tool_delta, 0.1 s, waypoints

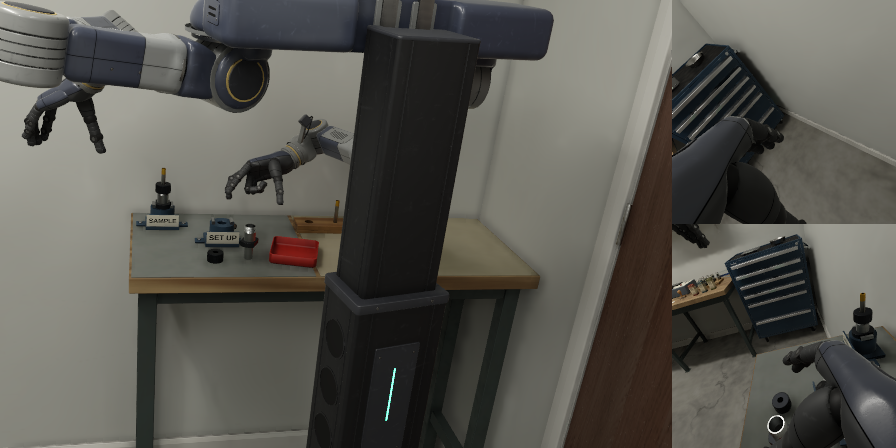R -121 561 1542, -8 61 -79, -100 -2 9, 96, tips 15 -12 123, 24 106 124, 6 106 125, -10 40 66, -22 39 59. L -434 390 1254, 4 99 14, 97 0 -25, 96, tips 15 12 123, 21 -106 124, 4 -106 125, -13 -107 122, -28 -104 102. Base. Camera 704, 4 37 93, 99 -11 0

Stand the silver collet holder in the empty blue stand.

R500500503498494504493t500513501i500489501m500493500r500500500l500500500 L500500500500500500500 B500500500
